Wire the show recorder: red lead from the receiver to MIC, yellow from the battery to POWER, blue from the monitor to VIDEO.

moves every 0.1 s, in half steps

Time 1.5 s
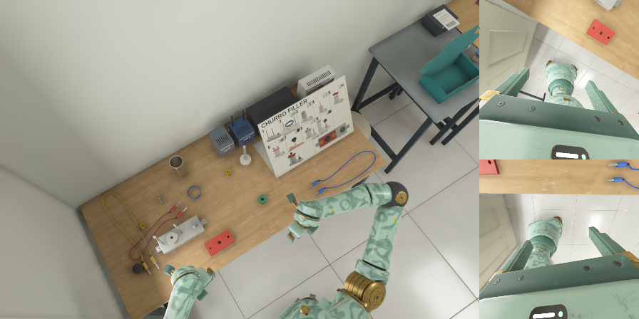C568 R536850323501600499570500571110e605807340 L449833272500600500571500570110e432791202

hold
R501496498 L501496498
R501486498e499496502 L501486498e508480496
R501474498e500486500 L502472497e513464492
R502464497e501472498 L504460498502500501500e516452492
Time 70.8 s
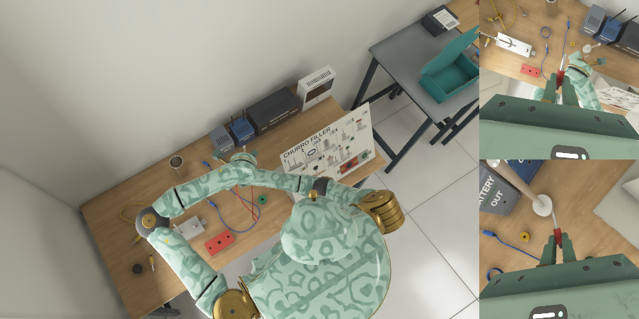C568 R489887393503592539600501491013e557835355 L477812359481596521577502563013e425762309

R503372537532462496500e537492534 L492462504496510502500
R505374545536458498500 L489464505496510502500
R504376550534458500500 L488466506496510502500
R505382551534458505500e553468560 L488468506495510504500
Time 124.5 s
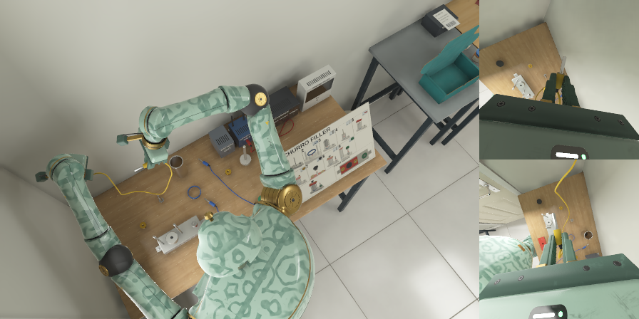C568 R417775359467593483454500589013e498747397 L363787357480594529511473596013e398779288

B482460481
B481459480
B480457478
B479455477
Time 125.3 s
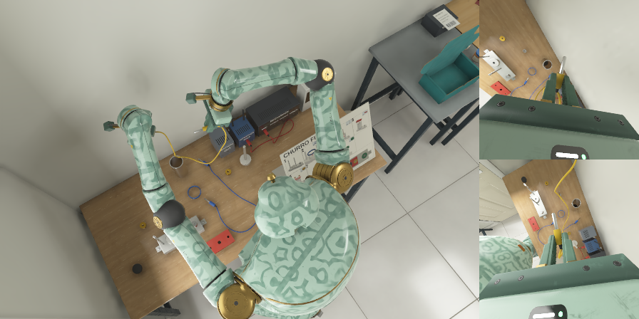C568 R462775389465593487465500594013e547747416 L408787393483594531523473594013e434779320

B480456478
B481459480
B482461481
B483463482
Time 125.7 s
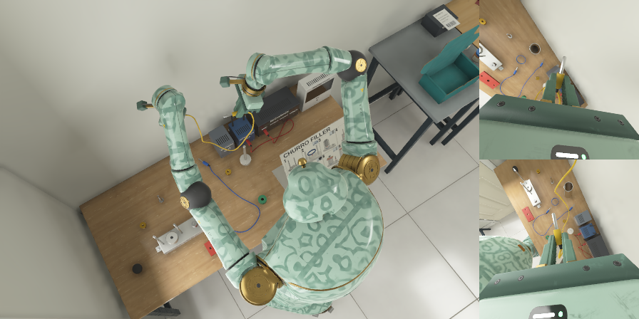C568 R485775401464593489471500596013e571747423 L431787408485594532528473592013e453779334

B485467484
B487470485
B488474487
B490478489
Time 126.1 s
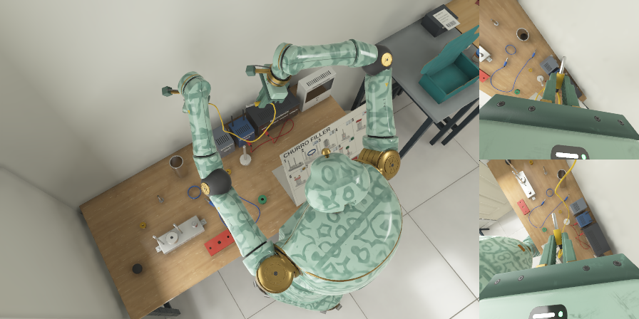C568 R502775409463593491475500597013e589747427 L449787419486594532532473591013e467779344

B492483492
B495487494
B497492496
hold
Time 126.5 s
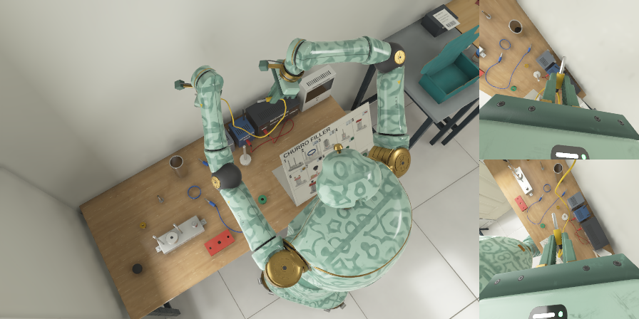C568 R510775412463593491477500597013e597747429 L457787423487594533534473590013e474779348

hold
hold
hold
hold
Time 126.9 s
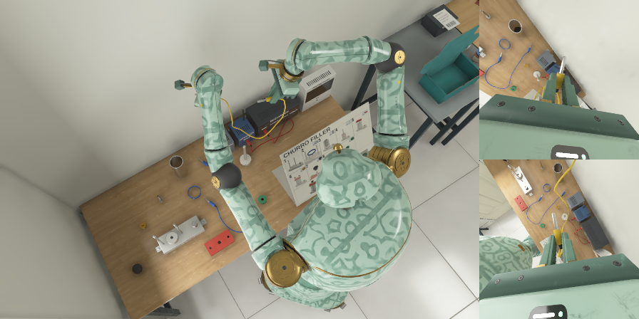C568 R510775412463593491477500597013e597747429 L457787423487594533534473590013e474779348

hold
hold
hold
hold
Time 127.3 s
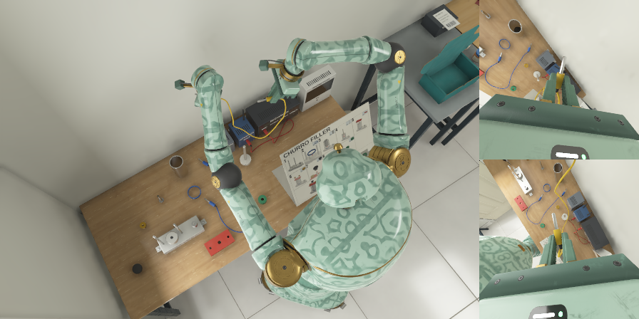C568 R510775412463593491477500597013e597747429 L457787423487594533534473590013e474779348

hold
hold
hold
hold
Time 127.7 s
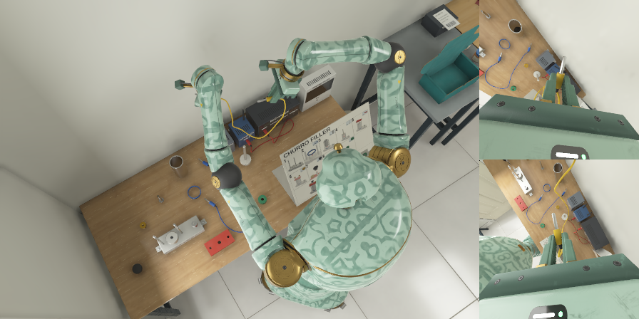C568 R510775412463593491477500597013e597747428 L457787423487594533534473590013e474779348

R500498500501508496500 L506498492500510500500
R502502501502518494500 L511500485500520500500e477512488
R500514500503530490500 L515518479500532500500e456526476
R500534500502536487500 L519542477500540500500e446542469
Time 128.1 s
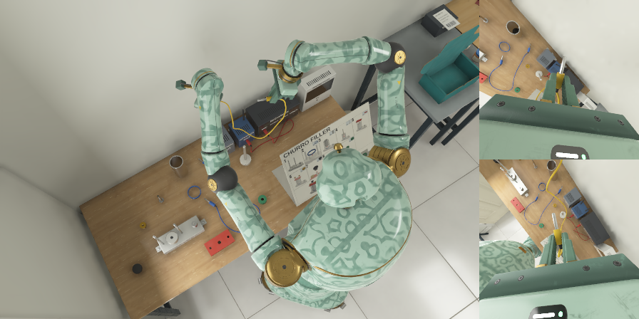C568 R510776413467594496489500599013e596744427 L459788421491593535546473585013e469782345

R496556502501536486500 L520570480498540499500e448558465
R495574504499534487500 L518592486498536499500e459572471
R495582504498530489500 L516602492498530499500
R494586501500526490500 L512602497498526499500
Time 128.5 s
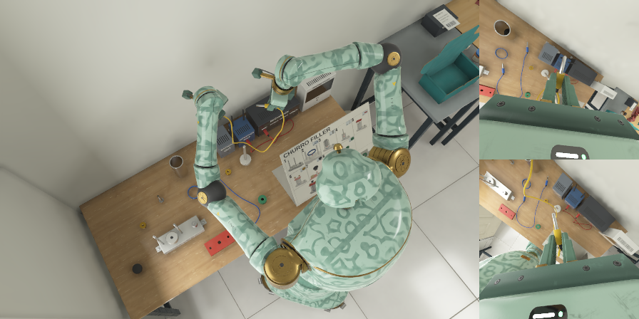C568 R509791413476597503514500599013e592744426 L462806418500593536566473570013e461797339

R494588501499522492500 L510600497498520499500
R493590500497518493500 L508602496500518500500
R493592500499516494500 L508602499500516500500
R493596500499516494500 L509602501500514500500e519576487
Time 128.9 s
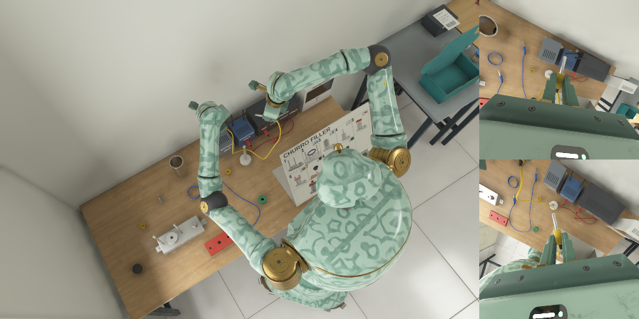C568 R507810413483598505528500596013e586749428 L464827417505593535575473561013e461814336

R493596500498514496500 L507598500500512500500e522572486
R493596500498514496500 L508598499500510500500
R493596500498512496500 L508600499500508500500
R491598499500512497500 L508598499500508500500
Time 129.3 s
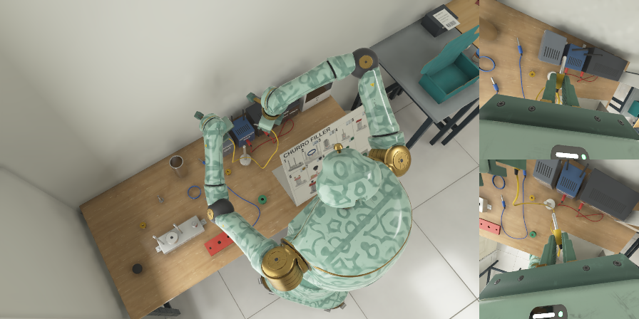C568 R505830413487599505537500593013e579756431 L465848418508594535579473555013e466827333

R493590500500510497500 L511590495500506500500
R494578498498508499500e469536505 L510580493502506501500
R496552499e479524502 L511556491
R498530499500502500500 L513536489
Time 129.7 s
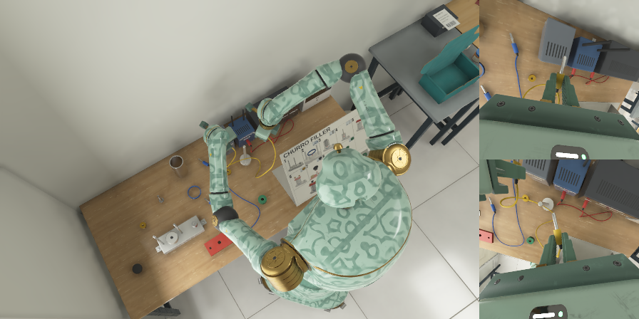C568 R504847413490599505543500590013e572764432 L467865417509593535582473551013e469836329

R500510500 L507514493
hold
hold
hold
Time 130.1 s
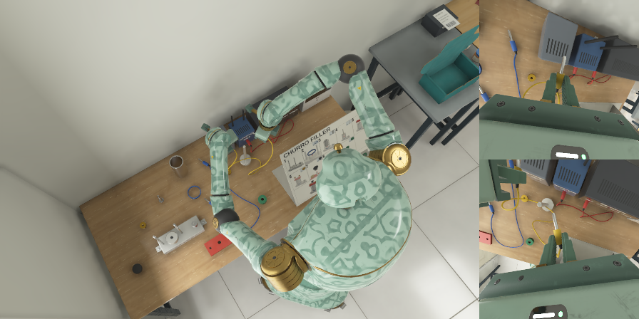C568 R504849413490599505543500590013e572765432 L468867416509593535582473551013e469838328

hold
hold
L512518487499502494500
L523540475497502488500
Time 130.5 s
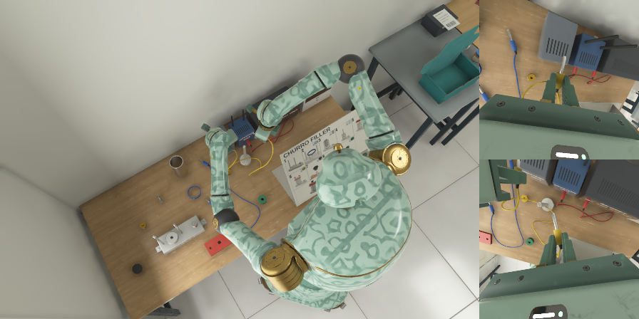C568 R504849414490599505543500590013e572765432 L469868415510593535581472551013e469839327

L528572471497504483500
L529590477498504482500
L527596483498504482500
L524586490499504484500
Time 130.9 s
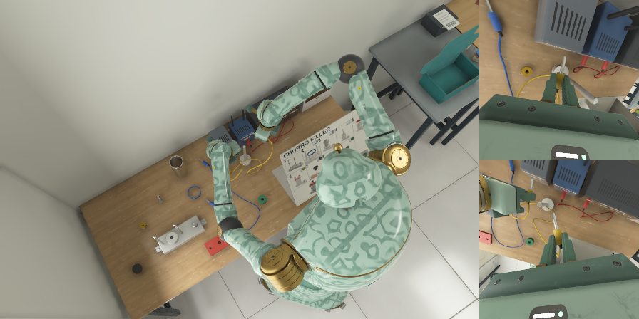C568 R504849413490599505543500590013e572765432 L475885410523592532579463549013e473846322

L517564497500502490500
L510542503
L503520502
L502506501500500500500
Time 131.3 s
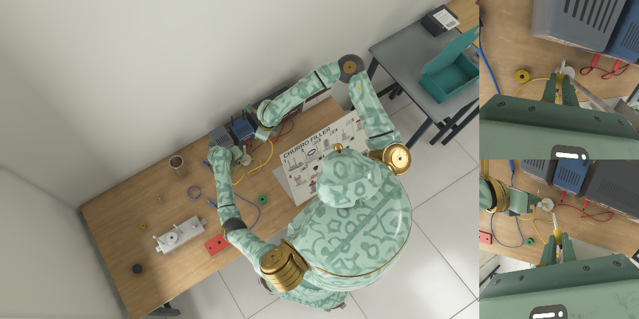C568 R504849414490599505543500590013e572765432 L477895411527591532577459549013e476849322

hold
hold
L501498498
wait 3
L496502499
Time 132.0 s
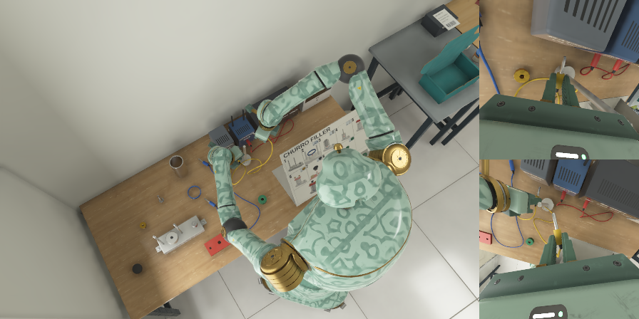C568 R504849413490599505543500590013e572765432 L477895411528591532577459549013e476849322

L487510498
L481514499
L483512500
L488506503
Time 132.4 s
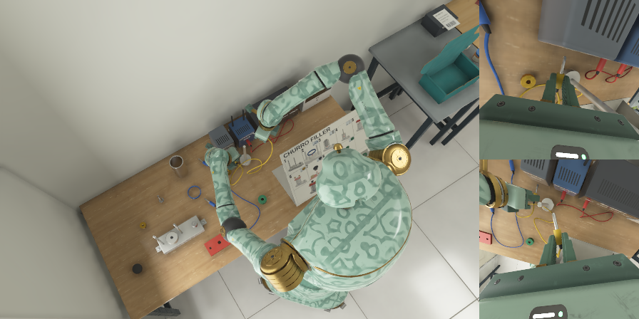C568 R504849413490599505543500590013e572765432 L474898411528591532577459549013e475848322

L493502507
L493500510
L493500510
L493498510
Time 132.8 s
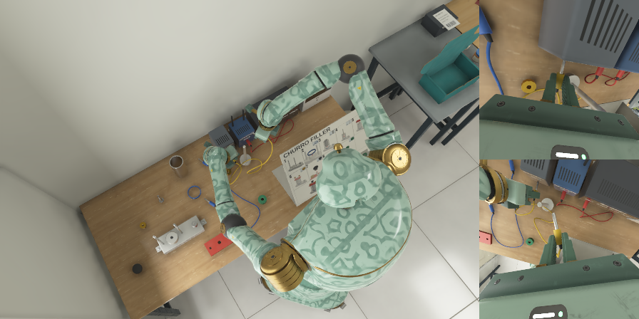C568 R504849414490599505543500590013e572765432 L472899413528591532577459549013e475846325

L493498510
L497498508
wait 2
L500500500
hold
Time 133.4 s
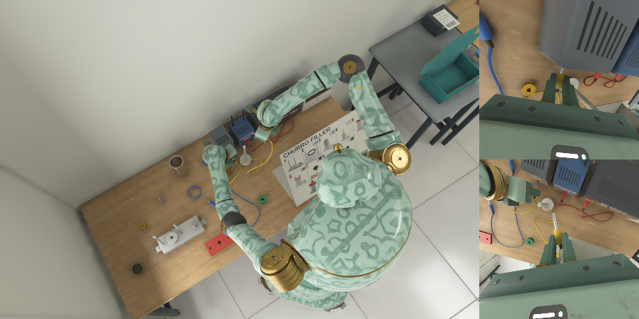C568 R504848413490599505543500590013e572765432 L471898414528591532577459549013e475845326

hold
L498500503
L496500509
L492498514
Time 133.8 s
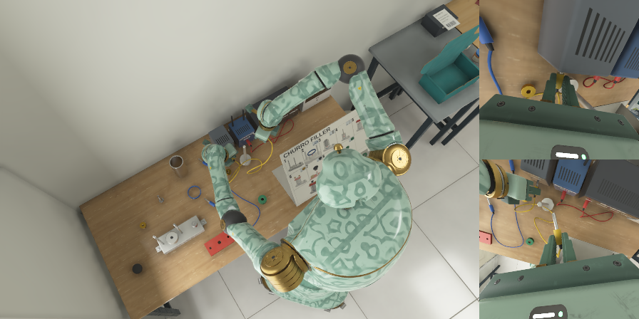C568 R504848413490599505543500590013e572765432 L471898415528591532577459549013e475844328

L491498516
L489498519
L488498521
L488496521
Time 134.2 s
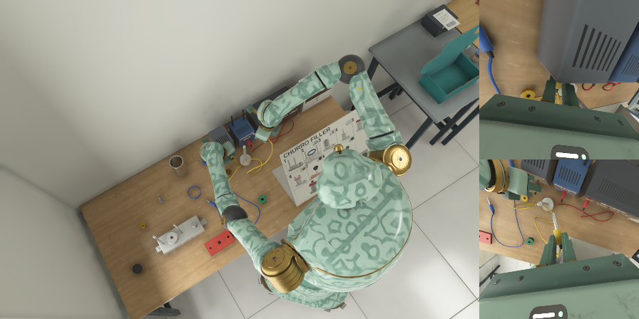C568 R504848413489599505543500590013e572765432 L470899417528591531578459548013e476840331

L485496524
L482496529
L482496529
L485496521
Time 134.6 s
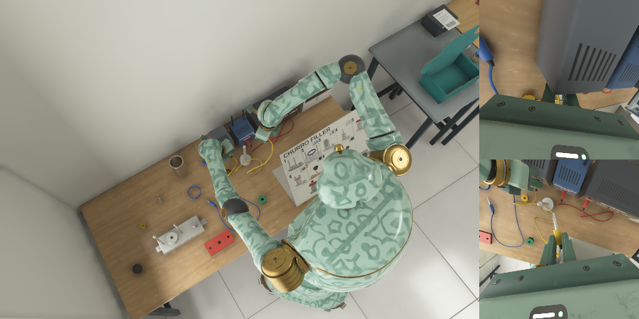C568 R504848413489599505543500590013e572765432 L468899419529591530578459548013e477835337

hold
hold
hold
hold
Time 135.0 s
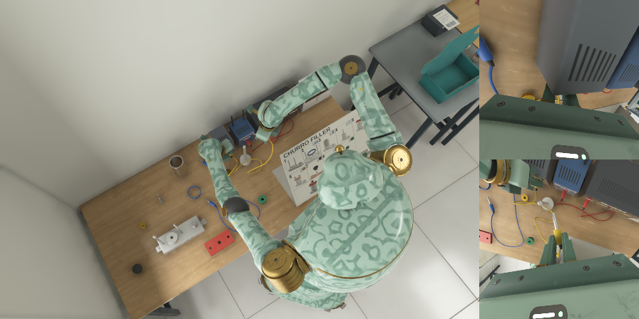C568 R504848413489599506543500590013e572765432 L468899419529591529578459548013e477834338

L494496508506496502500
L498496499
L501496496
hold
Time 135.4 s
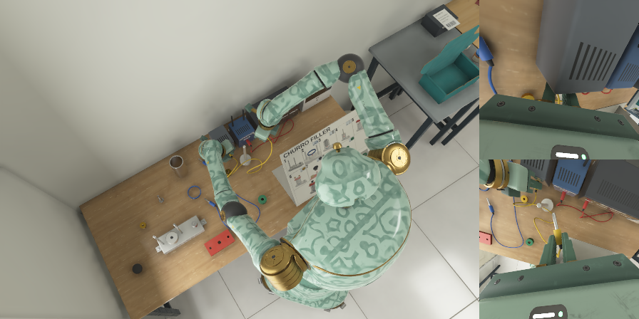C568 R503849414490599505543500590013e572765432 L468899419529590532577459548013e476838334

hold
hold
hold
L501498498500500500500
hold
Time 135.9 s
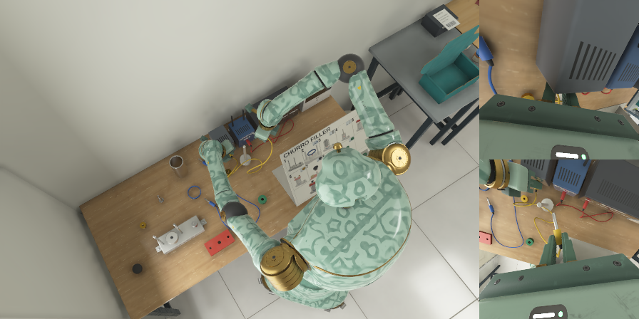C568 R504849414490599505543500590013e572765432 L468899419528590532577459548013e476838334

hold
hold
L501498498
hold
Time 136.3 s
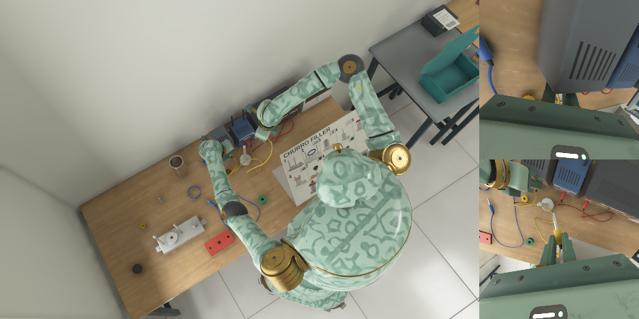C568 R504849414490599505543500590013e572765432 L468899419528591532577459548013e476838334

hold
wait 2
L501498498500500500519
hold
hold
